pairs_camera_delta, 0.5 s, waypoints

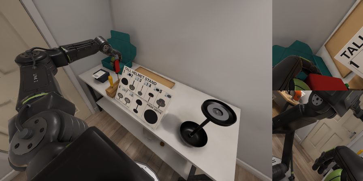R 408 430 321, -37 60 71, -91 -37 -16, 29, tips 15 25 124, 24 69 126, 7 69 125, -10 40 66, -21 39 59. L -157 -210 751, -23 49 84, -64 58 -51, 36, tips 15 -19 125, 23 -70 126, 6 -70 125, -10 -43 56, -22 -42 50. Base. Head 37 46. Camera 671, 0 -69 -73

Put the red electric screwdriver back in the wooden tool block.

R: position x=+0 y=+0 z=+0 rotation rx=+0.1 ry=+0.0 rz=+0.0 thumb thumb_x=+0 thumb_y=+0 thumb_z=+0 index index_x=+0 index_y=+0 index_z=+0 middle middle_x=+0 middle_y=+0 middle_z=+0 ring ring_x=+0 ring_y=+1 ring_z=-1 little little_x=+0 little_y=+0 little_z=+0 | L: position x=+1 y=+10 z=+6 rotation rx=-0.1 ry=+0.0 rz=+0.0 grip=-15 thumb thumb_x=+3 thumb_y=-35 thumb_z=-11 index index_x=-2 index_y=+18 index_z=-5 middle middle_x=-1 middle_y=+15 middle_z=-6 ring ring_x=+0 ring_y=+0 ring_z=+0 little little_x=+0 little_y=+0 little_z=+0 | base forward=+0 left=+0 turn_left=+0.0 | head pan=-0.4 tilt=+0.0
